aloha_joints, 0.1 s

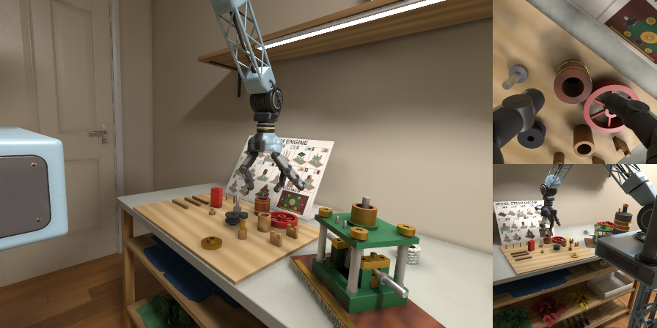R joints -18 44 -9 96 8 40 66, 757 133 912, 1 -2 -100, 50 -87 3, 65, tips 0 -45 176, 30 123 158, 0 43 178, -30 122 160. Torso joints 547. Camera 132 -349 1096, 73 66 -15, 68 -74 5
[-0.311, 0.776, -0.157, 1.677, 0.133, 0.691, 1.146, 0.43, 0.000, -0.045, 0.176, 0.030, 0.123, 0.158, 0.000, 0.043, 0.178, -0.030, 0.122, 0.160, 0.547]

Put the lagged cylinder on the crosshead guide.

[-0.310, 0.780, -0.155, 1.680, 0.134, 0.681, 1.143, 0.43, 0.000, -0.046, 0.176, 0.030, 0.125, 0.157, 0.000, 0.044, 0.178, -0.030, 0.125, 0.156, 0.547]
